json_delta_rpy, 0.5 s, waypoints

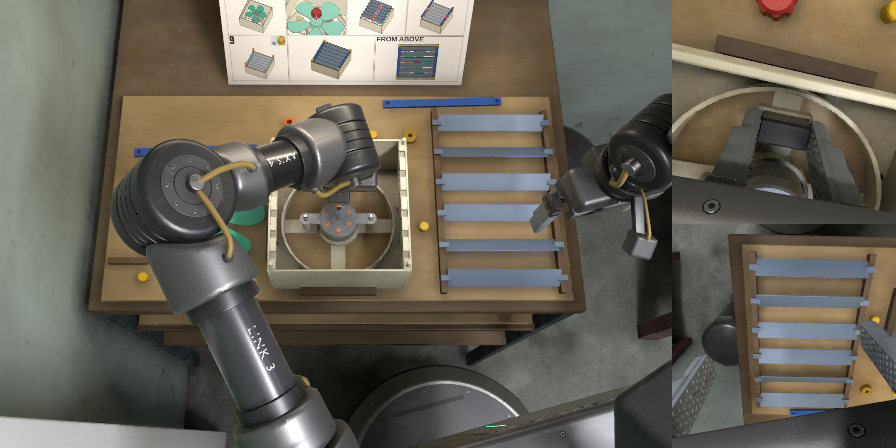R 355 -126 256, 0 0 -100, 0 100 0, 110. L 549 145 47, 21 -5 -98, -25 -97 0, 35. Base. Camera 168 260 1045, 30 -9 -95, -25 -97 1

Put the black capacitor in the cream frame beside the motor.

{"right": {"position": {"x": 0.1, "y": -0.2, "z": -0.1}}, "left": {"position": {"x": 0.1, "y": -0.9, "z": -1.8}, "rotation": {"roll": -0.1, "pitch": -0.1, "yaw": 0.0}, "grip": 0.45}, "base": {"forward": 0.1, "left": 0.0, "turn_left": 0.0}}
